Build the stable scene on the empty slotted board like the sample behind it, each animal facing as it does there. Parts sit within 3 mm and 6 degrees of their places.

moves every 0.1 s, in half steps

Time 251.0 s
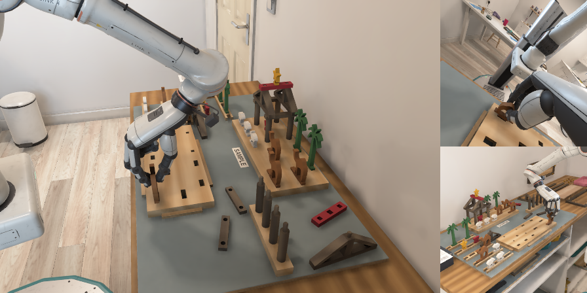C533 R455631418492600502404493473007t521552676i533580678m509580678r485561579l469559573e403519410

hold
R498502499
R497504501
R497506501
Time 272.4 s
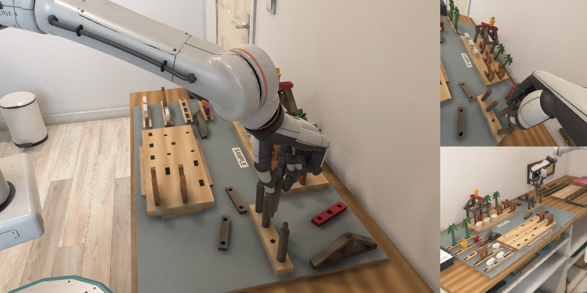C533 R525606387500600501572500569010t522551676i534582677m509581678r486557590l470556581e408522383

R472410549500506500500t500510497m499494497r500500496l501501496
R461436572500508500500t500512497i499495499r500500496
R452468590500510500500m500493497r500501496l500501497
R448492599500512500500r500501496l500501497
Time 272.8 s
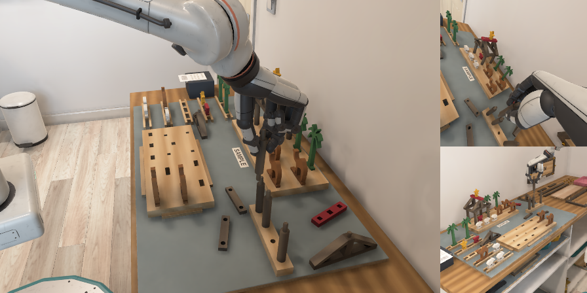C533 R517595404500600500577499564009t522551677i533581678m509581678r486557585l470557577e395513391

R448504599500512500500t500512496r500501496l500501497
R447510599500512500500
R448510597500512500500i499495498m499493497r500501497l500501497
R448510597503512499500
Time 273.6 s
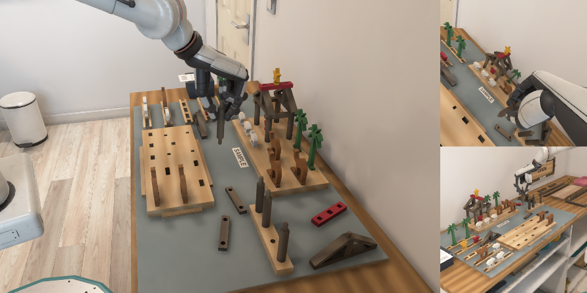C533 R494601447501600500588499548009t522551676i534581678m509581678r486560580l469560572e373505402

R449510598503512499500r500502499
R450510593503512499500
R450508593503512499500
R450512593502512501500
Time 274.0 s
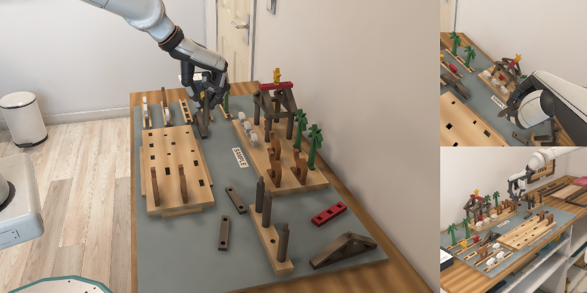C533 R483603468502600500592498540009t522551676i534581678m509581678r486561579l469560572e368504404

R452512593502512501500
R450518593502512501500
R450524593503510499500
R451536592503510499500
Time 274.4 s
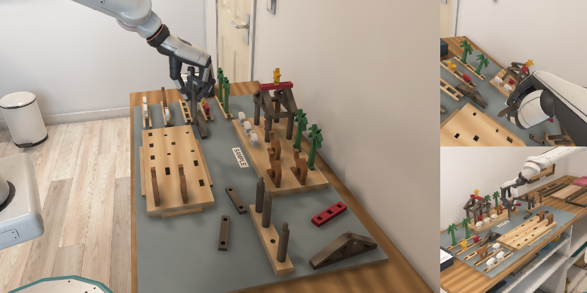C533 R472608488502600500595498531009t522551676i534581678m509581678r486561579l469560572e368505409

R455548585502512501500
R463560569502510501500
R474564550502506501500
R485556526
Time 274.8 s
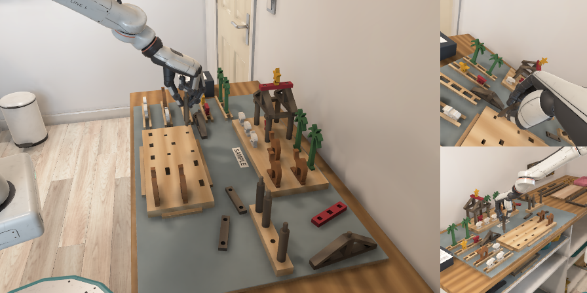C533 R465621502502600500597498525009t522551676i534581678m509581678r486561579l469560572e373508419

R493540508
R497520498503502499500
hold
R499496497500500500500t499511497m500492497
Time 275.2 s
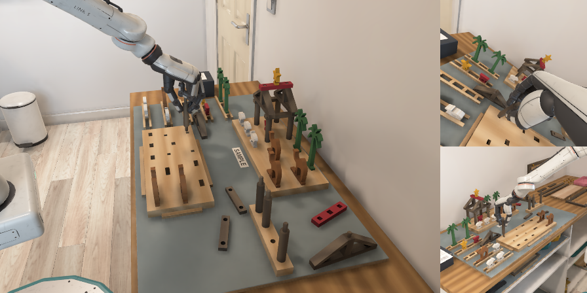C533 R465625503502600501597498524009t522551676i534581678m509581678r486561579l469560572e375509422

hold
hold
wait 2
R500498496
R501498494
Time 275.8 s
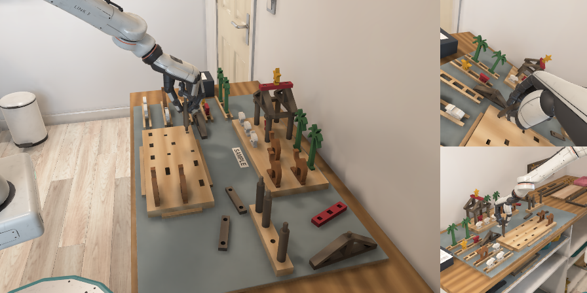C533 R465625503502600500597498525009t522550677i533581678m509581678r486561579l469560572e375509422

R501498494
hold
hold
hold
hold
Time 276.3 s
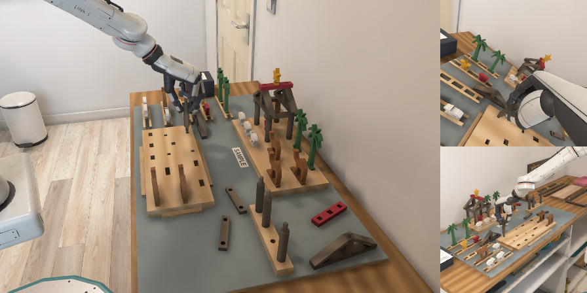C533 R465625502502600500597498525009t522550677i533581678m509581678r486561579l469560572e375509422

R498500499499500497500
R498500499498500496500
R498500499497500498500
R499500497497500498500
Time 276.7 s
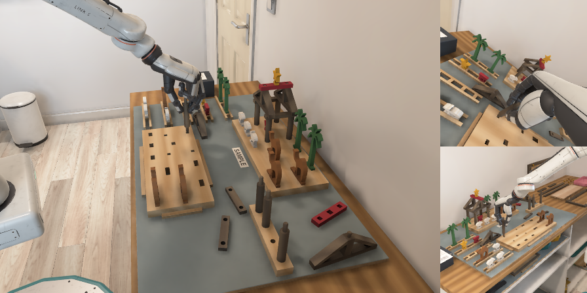C533 R465626502504600498597497525009t522550677i533581678m509581678r486561579l469560572e375509422

R499500497497500498500i500496499m499492496
R498502499
R498502499
R499504497
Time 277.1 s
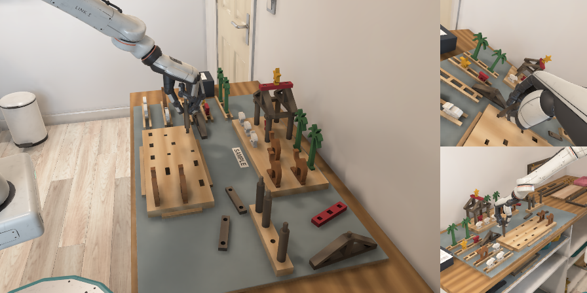C533 R465626502505600497597496525009t522550677i534580678m508580678r486561579l469560572e375509423

R498504496
R499498497
hold
hold
hold
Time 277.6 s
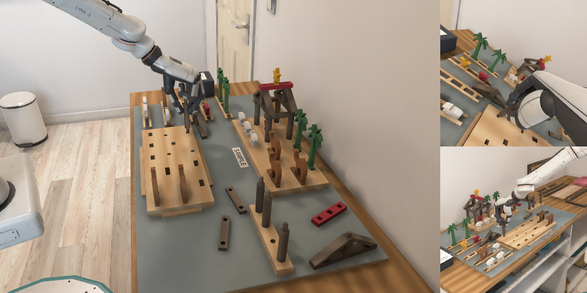C533 R465626502504600497597496525009t521550677i534580678m508580678r486561579l469560572e375509423

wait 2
Rt499509497i499499499m500493497
R498496496t499508498i499499500m500494498
R498494496502500501500m500494497
hold
R499498497503500502500
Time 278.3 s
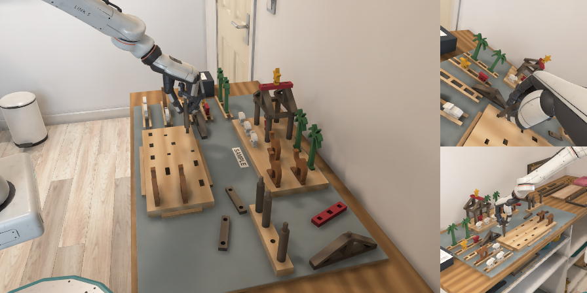C533 R465626502504600498597497525009t521550677i534581678m509580678r486561579l469560572e375509422

R499500497
R499502497
R499504497
R499506497
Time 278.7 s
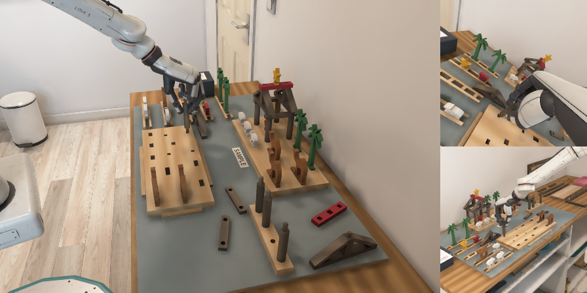C533 R465626502503600499597497525009t521550677i534581678m509580677r486561579l469560572e375509422

R498508496t499509497m500493497
R499498497t499511497i499497499
R499496497
hold
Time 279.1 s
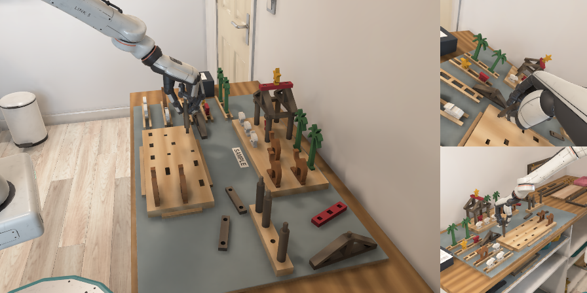C533 R465626502503600499597497525009t521550677i533581678m509580677r486561579l469560572e375509422

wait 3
Rt499508497i500498499m500494497
R498494495
R498494495503500499500
hold
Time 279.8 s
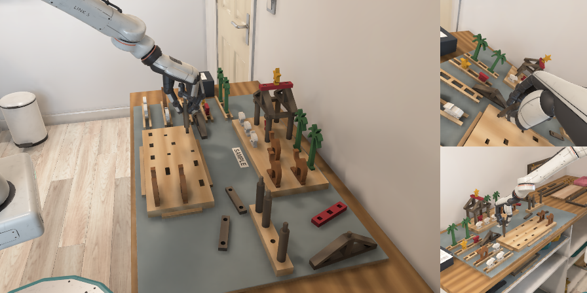C533 R465626502504600500597497525010t521550676i534581678m509580677r486561579l469560572e375509422

R499500497502500501500
R499502497
R499504497
R499504497
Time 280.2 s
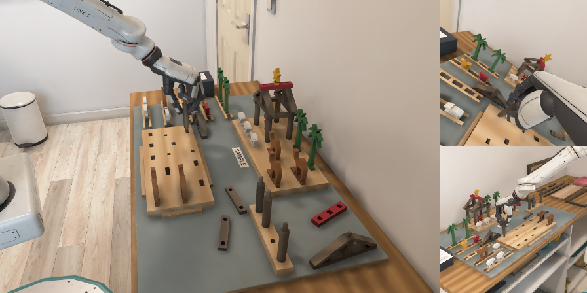C533 R465627502503600500597497525010t521550676i534581678m509580677r486561579l469560572e375509422

R499504497
R499506497
R499508497
R499508497
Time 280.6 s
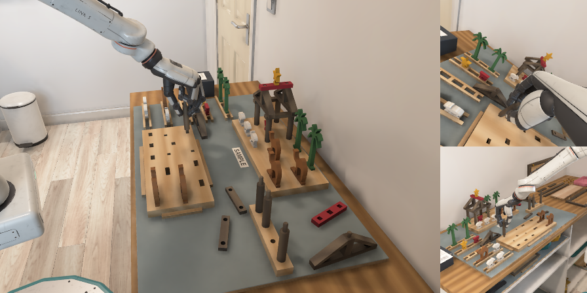C533 R465628502503600500597497525010t521550676i534581678m509580677r486561579l469560572e375509423

R499508497
R499508497
R498508499
R498508499
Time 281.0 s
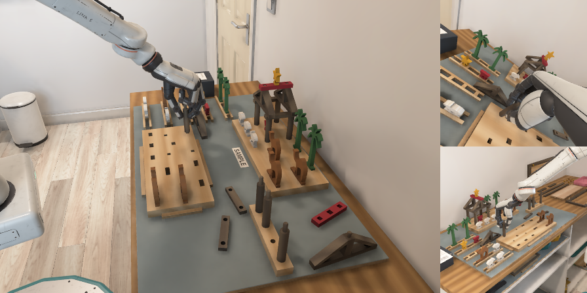C533 R465631502503600500597497525010t521550676i534581678m509580677r486561579l469560572e376510423

R499506497
R499502497
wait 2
Rt500505499i500499500m500497499
Rt500501500i500499500m500499500
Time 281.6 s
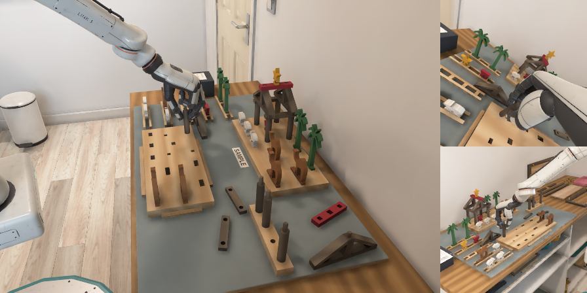C533 R465632502503600500597497525010t521550677i534581678m509580677r486561579l469560572e377510424

Rt500499500i500501500m500501500
Rt500499500i500502500m500502500
Rt500498500i500503500m500503500
Rt500497500i500503500m500503500
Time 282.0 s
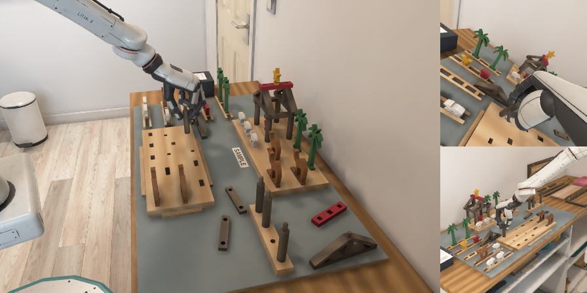C533 R465632502503600500597497525014t522548677i534583678m509582677r486561579l469560572e377510424

Rt500492500i500508500m500509500r500499502l500499502
Rt500491500i500510500m500511500r500497509l501497508
Rr500499507l501498505
Ri500505500r500499504l501498508
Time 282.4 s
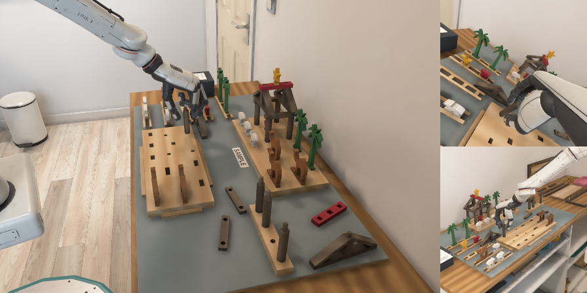C533 R465632502503600500597497525033t521539677i534593678m509593677r486559586l469557578e377510424

Rr500497505l501499506
Rr500497505
Rr500499506
Rr500500503l500499501
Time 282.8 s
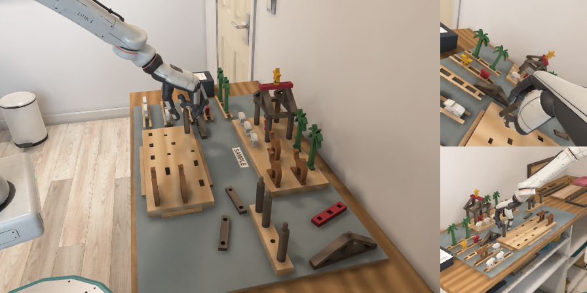C533 R465632502503600500597497525036t521538677i534595678m509594677r486556592l470556584e377510424

R499492497r500501502
R499478497
R497458501t500501499
R494440506t500505499i499498500m500499500r500500499
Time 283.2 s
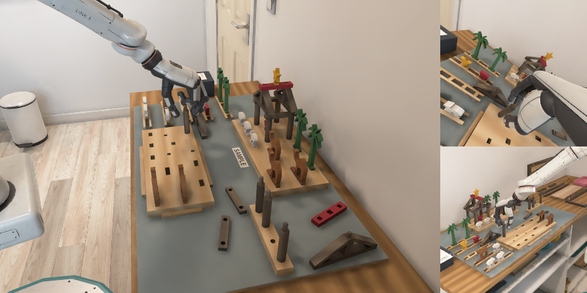C533 R465627502503600500597497524035t521538677i534595678m509594677r486557594l469555584e375509422

R483436518t500502500i499499500r499500500
R469448538499500502500t500501500
R457470556t500505499i500497499m499497499r500501498l501501498
R447498569500500504500t500499500i500501500m500501500r500500501l501500500
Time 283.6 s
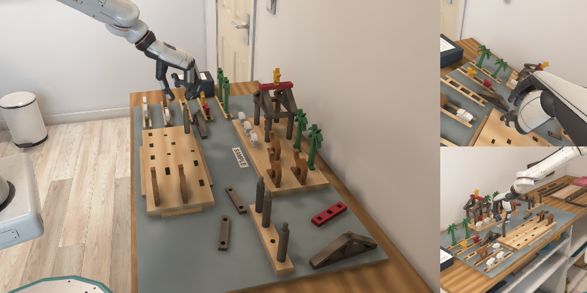C533 R459617510503600500597497524031t521541676i533593678m509593677r486557593l469555584e371508422

R444522571500500504500t500503500i500499500m500499500r500500499l501500500
R447538569t501506499i500497500m500498500r500501497l500501497
R453546559501500503500t501511498i500495499m500495499r500500496l501501496
R465552542t500498501i500500501m500500501r500500502l500500502
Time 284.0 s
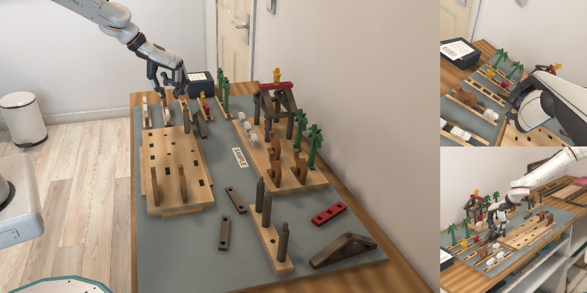C533 R447624525501600499597500524021t522548675i533590677m509590677r486558590l470556581e372512432

R478548527i500501501m500501501r500500503l500500503
R489540512r500500503l500500503
R495524502r500500501l500500501
hold
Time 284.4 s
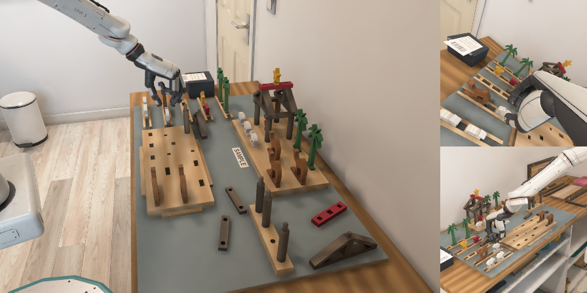C533 R444633529500600499597500524028t522542677i533591678m509591678r486557593l470556584e374515437

hold
hold
Rl501500500
R499502497
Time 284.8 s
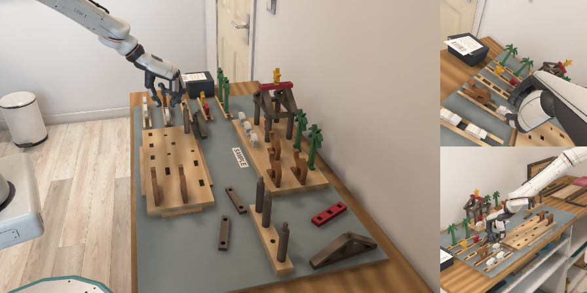C533 R444633529500600500597500524028t522542677i533591678m509591678r486557594l470556585e374515437

R500512496499500502500
R500522496
R501530498
R499532497t500506500i500494500m500495500
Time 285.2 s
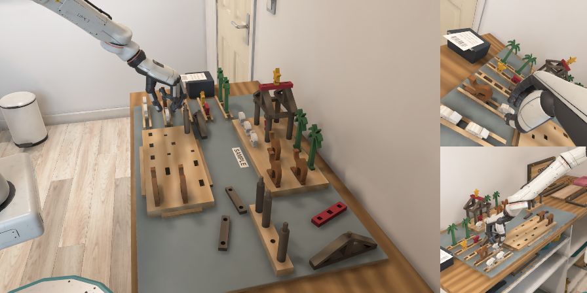C533 R444639529499600499597501524028t522542677i533591678m509591678r486557594l470556585e375516439

R499526497
R499516497t500506500i500494500m500495500
Rt500505500i500494500m500495500
Rt500505500i500494500m500495500
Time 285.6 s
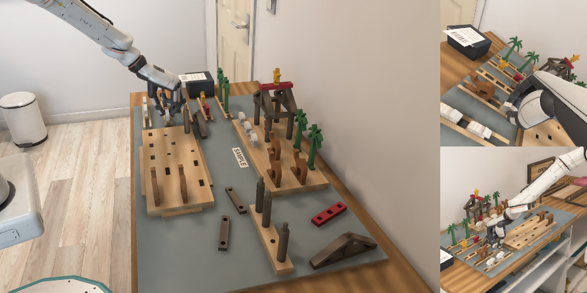C533 R444642529499600499597501524013t522550677i534583679m509584678r486557594l470556585e376517441

Rt500505500i500494500m500495500
Rt500501500m500495500
R498492496t500504498i500497498m500499499
R498478495t501510497i499495498m500497498r500500497l500500497
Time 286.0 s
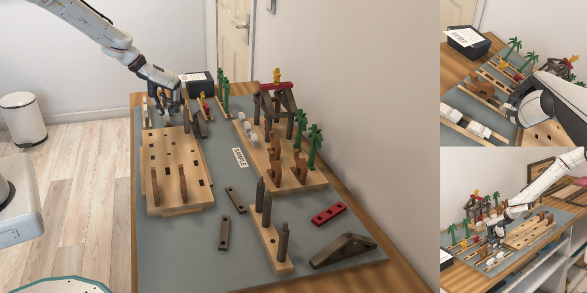C533 R444641529499600499597501524009t522550677i534579678m509581678r486557594l470556584e376517441

R500462484t501517494i499494497m500496497r500500496l501500496
R500450463t501517495i498493498m499494497r500500496
R498450439i498492497m499493497r500500496l501501496
R497460416501500498500i498491497r500500496
